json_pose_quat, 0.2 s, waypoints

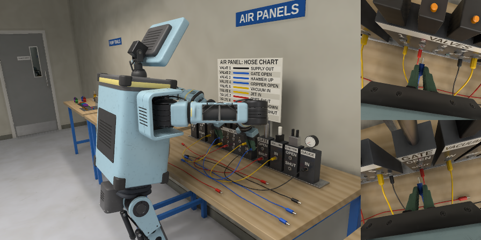R 538 -202 970, 36 0 -93, 1 -100 1, 12. L 537 50 972, 38 1 -93, 1 -100 -1, 12. Base. Camera -471 -1133 1471, 51 82 -24, 84 -54 -5
{"right": {"position": [0.538, -0.202, 0.970], "rotation": [0.002, 0.983, 0.005, 0.185], "gripper": 0.012}, "left": {"position": [0.537, 0.050, 0.972], "rotation": [0.004, -0.981, -0.004, -0.192], "gripper": 0.012}, "base": [0.000, 0.000, 0.000]}

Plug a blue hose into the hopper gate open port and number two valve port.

{"right": {"position": [0.548, -0.203, 0.959], "rotation": [0.001, 0.982, 0.004, 0.188], "gripper": 0.000}, "left": {"position": [0.546, 0.050, 0.958], "rotation": [0.003, -0.981, -0.006, -0.193], "gripper": 0.000}}
